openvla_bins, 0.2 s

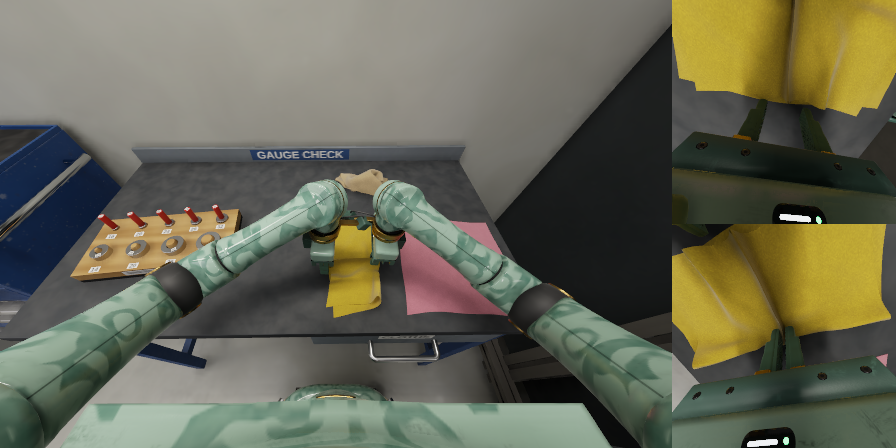R 99 89 577, -7 61 79, 7 -79 61, 6. L -27 91 564, -1 62 79, -4 79 -62, 46. Base. Head 0 52. Camera 1343, 0 -62 -79

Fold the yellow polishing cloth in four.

128 128 128 128 128 128 13 128 128 128 128 127 129 106 128 128 128 128 128
